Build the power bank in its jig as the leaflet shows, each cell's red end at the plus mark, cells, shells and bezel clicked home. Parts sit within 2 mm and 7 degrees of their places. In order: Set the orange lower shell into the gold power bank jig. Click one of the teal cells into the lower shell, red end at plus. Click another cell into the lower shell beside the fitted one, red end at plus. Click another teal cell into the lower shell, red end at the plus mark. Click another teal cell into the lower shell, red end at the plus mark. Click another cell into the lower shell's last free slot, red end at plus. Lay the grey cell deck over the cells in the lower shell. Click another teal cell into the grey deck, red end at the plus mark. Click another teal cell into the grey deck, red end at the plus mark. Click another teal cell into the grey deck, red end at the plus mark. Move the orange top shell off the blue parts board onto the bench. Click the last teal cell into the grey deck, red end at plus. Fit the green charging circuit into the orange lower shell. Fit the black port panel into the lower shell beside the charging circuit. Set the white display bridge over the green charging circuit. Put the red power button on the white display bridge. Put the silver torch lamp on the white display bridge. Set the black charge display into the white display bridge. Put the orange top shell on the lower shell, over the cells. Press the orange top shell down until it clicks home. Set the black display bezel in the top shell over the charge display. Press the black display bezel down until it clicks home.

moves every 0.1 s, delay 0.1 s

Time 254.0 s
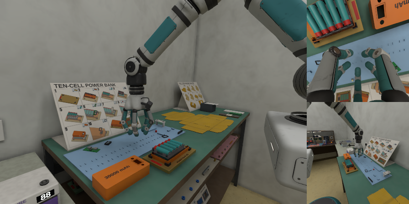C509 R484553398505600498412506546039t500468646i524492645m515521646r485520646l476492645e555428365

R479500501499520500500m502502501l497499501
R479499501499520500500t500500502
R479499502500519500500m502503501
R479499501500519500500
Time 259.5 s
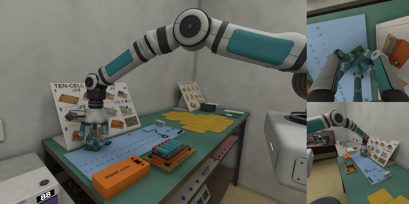C509 R442569400498599490522510597015t500482643i523494646m509512643r492511642l476494646e530464371

R502477500
R506463501500501500500
R513458501500502500500
R530467501500505500500
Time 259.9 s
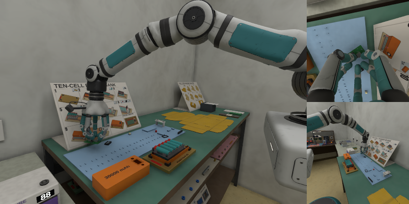C509 R444556400498599490523510597015t500482643i523494646m509512643r492511642l476494646e534455370

R547483502501507499500
R555494502501508499500
R556498502501508499500
R556499502501509499500
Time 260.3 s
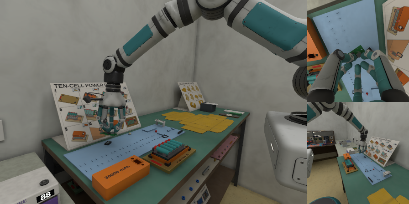C509 R468552401497600492536508593015t500482643i523494646m509512643r492511642l476494646e547437368

R557499503501509499500
R557499502501508499500
R556499502501508499500
R556499502501508499500
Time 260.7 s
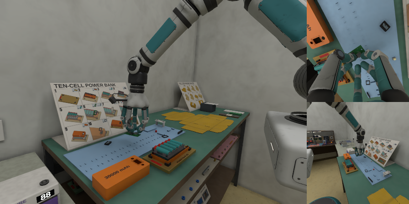C509 R489552401497600494546507589015t500482643i523494646m509512643r492511642l476494646e560425366

R556499502501508499500
R556499502501509499500
R556499502501509499500
R556499502501508498500
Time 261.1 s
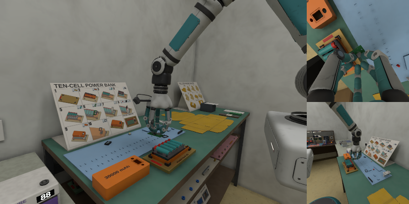C509 R513552402497600496557505582015t500482643i523494646m509512643r492511642l476494646e574417363

R554500502501508498500
R545509501501507499500
R533518501500505499500
R518521501
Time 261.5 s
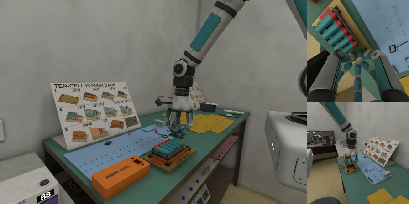C509 R533557403498600497565504576015t500482643i523494646m509512643r492511642l476494646e582414362

R506517501
R501509500
hold
hold
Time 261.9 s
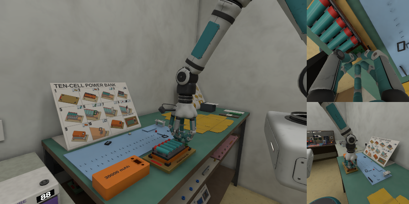C509 R533560403498600497565504576015t500482643i523494646m509512643r492511642l476494646e579416365

hold
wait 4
R501500500
hold
hold
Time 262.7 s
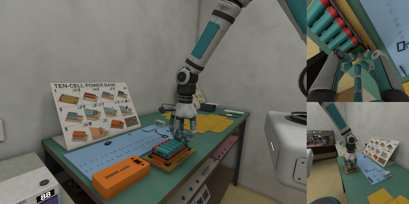C509 R533561403498600497565504576015t500482643i523494646m509512643r492511642l476494646e579416365

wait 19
R501501500498500503500
R501502501495500506500
R502503502493500507500
R501503502493500507500
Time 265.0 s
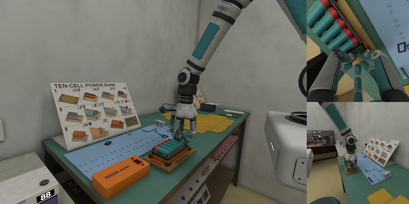C509 R533561403493599492565511576015t500482643i523494646m509512643r492511642l476494646e580416367

R501504502493500506500
R501503501494500505500
R501502501
R501501500
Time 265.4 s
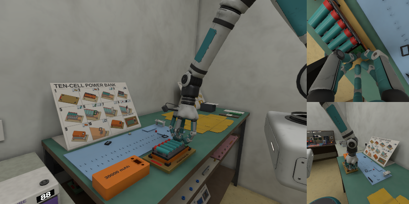C509 R533563404485597483563523574015t500482643i523494646m509512643r492511642l476494646e580418371

R501500500
R502500500502500499500
R502500500504500497500
R500499499505500496500
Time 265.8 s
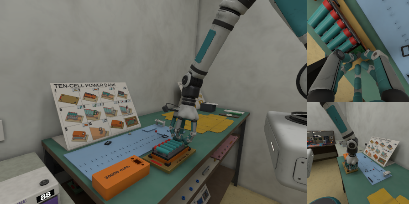C509 R533564404486598485564521574015t500482643i523494646m509512643r492511642l476494646e579417371

R500499498505500495500
R500499498505500496500
R500500499505500496500
R500500499504500497500
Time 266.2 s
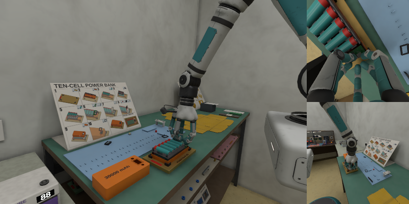C509 R533564404492599492565511576015t500482643i523494646m509512643r492511642l476494646e578417368

R500500499503500498500
R500500499
R501500499501500499500
hold
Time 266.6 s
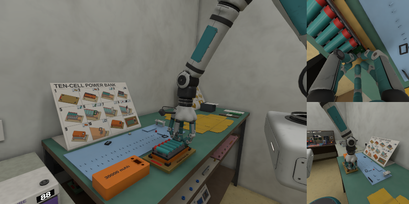C509 R533564403495600496565506576015t500482643i523494646m509512643r492511642l476495646e577417367

hold
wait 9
Rm500501500r500501500
Rt500497502i495500498m502503502r497504502l505499498
Rt500494503i499498500m505507504r495508504l501498500
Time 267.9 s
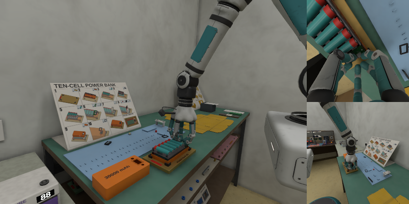C509 R533564403496600496565506576019t500480644i523494646m510514644r490513643l476494646e577417367

Rt500493503i501498500m506508504r494508504l500498500
Ri501498500
R502499501i501498500l500498500
Ri501499500m501501500
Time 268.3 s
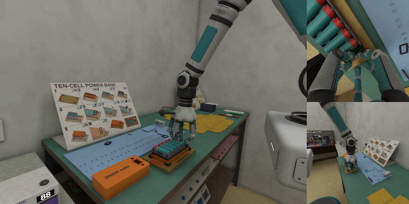C509 R533564404496600496565506576034t500474647i524492646m515520647r486520646l476492646e577417367

hold
Rl499500500
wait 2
R501490500
R501482500
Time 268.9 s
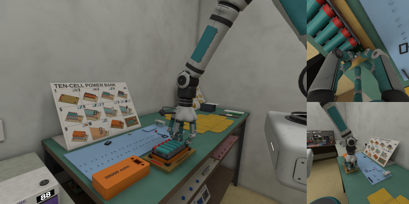C509 R533563404496600496565506576034t500474647i524492646m515520647r485520646l475492646e578416366

R501480500
R501484500
R501490500
R501496500
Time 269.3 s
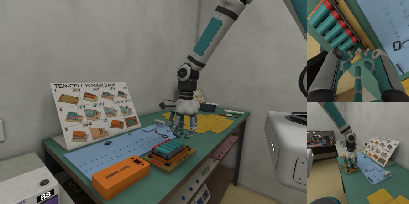C509 R533556404496600496565505576034t500474647i524492646m515520647r485520646l475492646e582414363

hold
hold
hold
Rt500497501i505499502m502503501r498503501l496499502
Rt500482505i520494505m511515505r489516505l483495505
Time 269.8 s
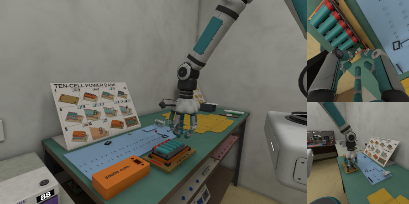C509 R533556404496600496565506576035t500474647i525492647m515521647r485521647l475492647e582414363

Rt500463505i558481501m525534505r475534505l445482502
Rt500446500i577475486m533545500r469543501l426476488
Rt500456496i565479479m528539495r472539495l437480483
Rt500471494i537488480l464488483
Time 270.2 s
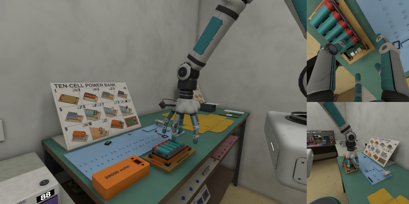C509 R533556404496600496565506576148t500417649i602467638m548567649r452566649l401468640e582414363

Ri515495488
Ri507498494r497504498l489496491
hold
Ri504499496
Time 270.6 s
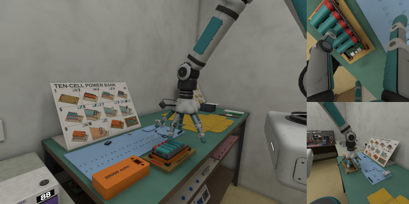C509 R533556404496600496565506576158t500410647i610464632m553573647r447573647l389464631e582414363

R501499500t500507500i503499497m498497500r502497500
R501497500t500511500i502499498m496494500r504494500
R501495500t500512500m494492500r506492500
R501494500t500510500m494492500r506491500
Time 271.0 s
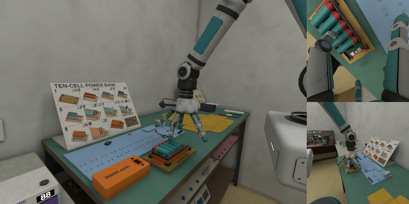C509 R533555404496600496565505576147t500420647i611464630m548567647r452567647l387463629e583414362

R501494501500498500500t500507500m494492500r506491500
R501494503500496500500t500505500m494491500r506491500
R502496505500495500500t500504500m494491500r506491500
R502498507500494500500t500505500m494491500r507491500
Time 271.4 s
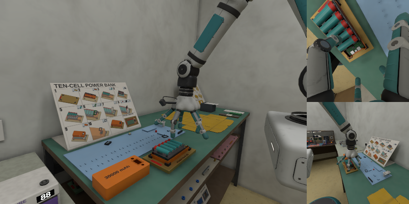C509 R533553405496600496561505579125t500428647i612463630m541556647r459556647l387463629e584413362

R502499508500493500500t500506500m493491500r507491500
R502499508500491500500t500507500m493491500r507491500
R503499509500490500500t500508500m493491500r507490500
R503499510500490500500t500508500m493491500r507490500
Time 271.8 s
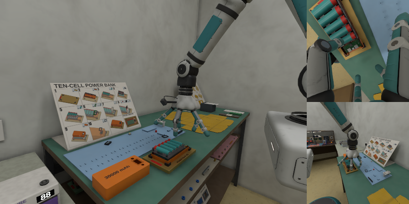C509 R534553409497600495549505587098t500437647i612463630m532545647r468544647l387463629e583414363

R502499511500490500500t500508500m493491500r507490500
R502500511501489500500t500508500m493490500r507491500
R503500511501489500500t500509500m493490500r507490500
R503499511501489500500t500510500m493490500r507490500
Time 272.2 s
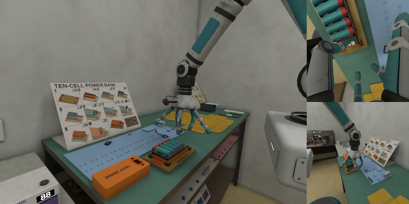C509 R534553413498600496536505593076t500446647i612463630m525535647r475534647l387463629e582415366

R503499511500488500500t500510500m493490500r507490500
R503499511500488500500t500511500m493490500r507490500
R503499511501489500500t500511500m493490500r507490500
R503499511501489500500t500511500m493490500r507490500
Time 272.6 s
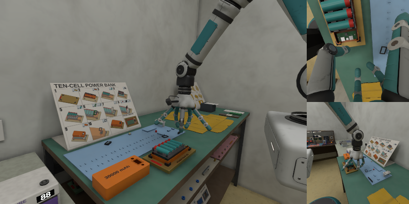C509 R535553418499600496520504598049t500460647i612463630m517524647r483523647l387463629e582416368

R503500511500489500500t500511499m493490499r507490499
R502500511500488500500t500511499m496494499r504495499
R502499511501488500500t500511499m496495499r504495499
R503499511501489500500t500511500m497496500
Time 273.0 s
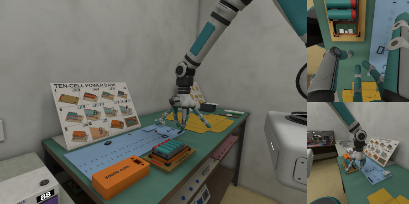C509 R536553423500600496500504600024t500475646i612463630m510514647r490514646l387463629e581417371

R503499511501489500500t500511500
R503499511501489500500t500502499m498497498r502497498
R503499511500489500500t500513492i498501502m491487492r509488492l502501502
R503499511500488500500t500501500i501500499m500500501r500500501l500501500
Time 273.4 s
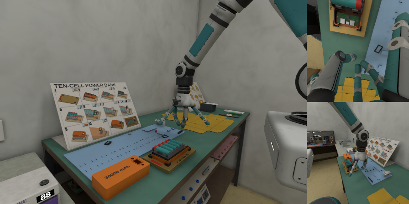C509 R537553428500600497486503599011t500483644i612464630m507509645r493509644l387463629e581418373

R503499511501488500500i501500499m502503502l500500499
R502499511501489500500t500497505l499500499
R502499511500489500500t500501499m498499498r502498498
R503500511500488500500t500515491i499500501m491488491r509488491l503501503
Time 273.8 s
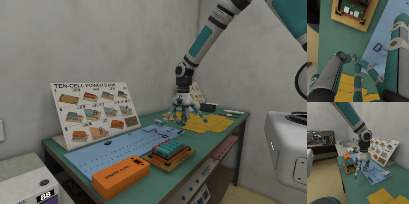C509 R538553433501600497466503594010t500485645i611464631m508510645r493510645l387464629e580419375

R503500511501489500500t500501500i502499498m500501500r499501500l500499500
R503499511501489500500t500497503l499500499
R503499511501489501500m502506504
R502499511500488501500i501500499r499503502
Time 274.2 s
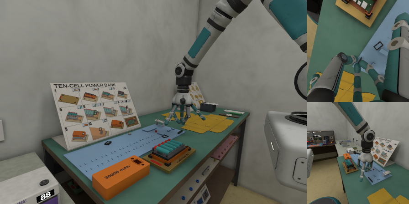C509 R538553438501600498453502588011t500486646i613463629m508511646r491511646l387464629e580420378

R502499511500488500500
R503500511501489500500
R503500511501489500500
R502500511500489500500i502499498
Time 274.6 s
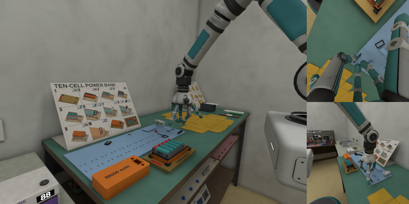C509 R539553443501600499438501579013t500485646i611464631m509512647r491512647l387464629e580422380

R502502510500489500500
R503504510501489501500
R503507510501490501500i501500499
R502509508500491500500
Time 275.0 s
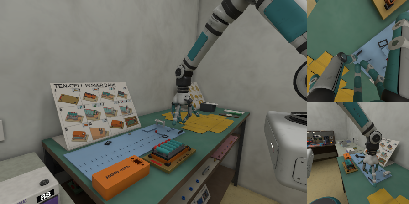C509 R540555447500600500426501568013t500485646i613463629m508512647r491512647l387464629e579424384

R501510506500493500500
R502509504501495500500
R502509502501497500500
R501509501500498500500
